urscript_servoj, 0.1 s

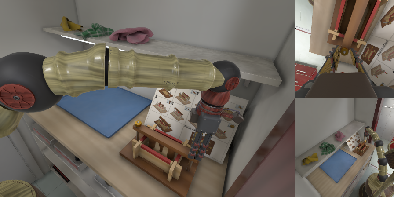R joints 33 33 10 53 0 84 -155, 638 -397 148, 0 0 -100, 85 53 0, 37. Torso joints 17. Base. Camera 263 -484 554, 64 56 -52, 69 -72 6
servoj([0.5797, 0.5727, 0.1815, 0.9171, 0.0010, 1.4657, -2.7039])
rq_move(184)
set_torso([0.017])
set_base([0.000, 0.000, 0.0000])

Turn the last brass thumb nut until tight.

servoj([0.5804, 0.5770, 0.1793, 0.9128, 0.0017, 1.4693, -2.2075])
rq_move(255)
set_base([0.000, 0.000, 0.0001])
